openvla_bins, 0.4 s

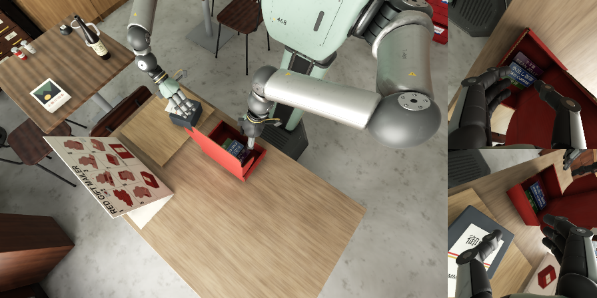R -150 -170 875, 59 66 46, 20 43 -88, 71, tips 0 -45 145, 23 43 147, 0 44 147, -23 44 146. L 94 -40 799, -5 42 90, -3 90 -43, 40, tips 0 30 145, 23 -28 146, 0 -28 146, -23 -28 146. Base. Camera 894, -6 -36 -93

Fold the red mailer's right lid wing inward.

128 128 128 128 128 128 144 128 128 128 128 128 128 128 128 128 128 128 128 91 107 146 134 177 202 81 128 128 128 128 128 128 128 128 128 128 128 128 128 128 128
